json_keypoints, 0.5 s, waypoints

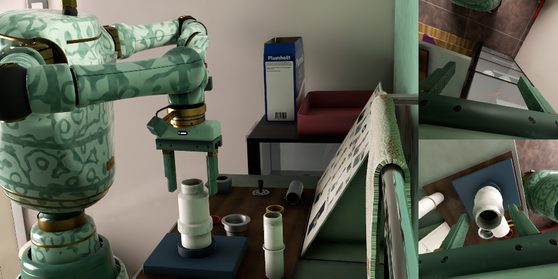R 447 -405 161, 0 0 -100, -97 23 0, 70. L 364 191 153, 0 0 -100, 0 100 0, 110. Base. Camera 634 -1375 514, -15 95 -26, 99 14 -6
{"right": {"points": [446.8, -404.5, 281.5, 490.4, -415.3, 161.5, 403.3, -394.5, 161.5]}, "left": {"points": [364.2, 191.6, 273.3, 364.3, 256.4, 153.2, 364.3, 126.4, 153.4]}, "base": [0.0, 0.0, 0.000]}

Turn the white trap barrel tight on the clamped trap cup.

{"right": {"points": [446.5, -404.4, 281.5, 474.0, -369.3, 161.5, 419.1, -440.1, 161.6]}, "left": {"points": [364.8, 191.8, 273.6, 364.8, 256.8, 153.6, 364.8, 126.8, 153.6]}}
